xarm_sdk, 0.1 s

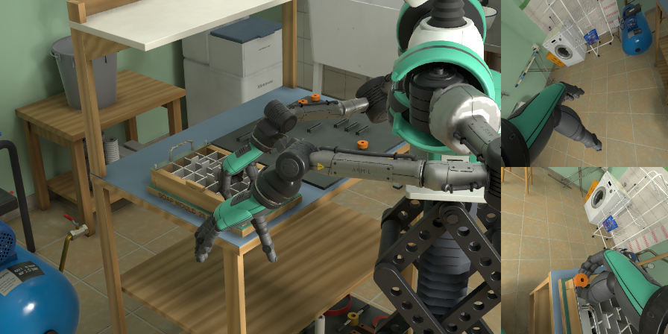R 451 -25 895, -1 0 -100, 92 39 -1, 22, tips 13 27 124, 24 65 125, 6 64 125, -10 40 61, -20 39 55. L 336 449 1069, 0 0 -100, -100 0 0, 96, tips 15 12 123, 21 -106 124, 4 -106 125, -13 -107 122, -28 -104 102. Base. Camera 46 1548 1833, 21 -86 -47, -98 -22 -3
right.set_servo_cartesian([450.8, -24.9, 894.8, -179.5, -0.1, 113.1])
right.set_gripper_position(195)
right.move_thumb(12.7, 27.5, 124.3)
right.move_index(24.0, 65.1, 125.3)
right.move_middle(6.4, 63.8, 124.7)
right.move_ring(-9.5, 40.2, 60.6)
right.move_little(-20.4, 39.4, 55.0)
left.set_servo_cartesian([336.2, 448.8, 1069.4, -179.8, -0.1, -90.0])
left.set_gripper_position(850)
left.move_thumb(15.1, 12.0, 123.1)
left.move_index(21.1, -105.7, 124.2)
left.move_middle(4.0, -106.2, 125.3)
left.move_ring(-12.5, -106.9, 121.5)
left.move_little(-28.1, -104.4, 102.2)
base.move(0.0, 0.0, 0.0)

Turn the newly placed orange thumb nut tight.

right.set_servo_cartesian([451.0, -23.5, 895.5, -179.9, 0.2, 81.5])
right.set_gripper_position(63)
right.move_thumb(17.3, 39.2, 121.6)
right.move_index(23.0, 61.3, 124.3)
right.move_middle(6.3, 60.1, 123.5)
right.move_ring(-9.5, 40.2, 58.5)
right.move_little(-20.4, 39.3, 53.1)
left.set_servo_cartesian([336.2, 449.2, 1069.0, -179.8, -0.1, -90.0])
base.move(0.0, -0.1, 0.0)
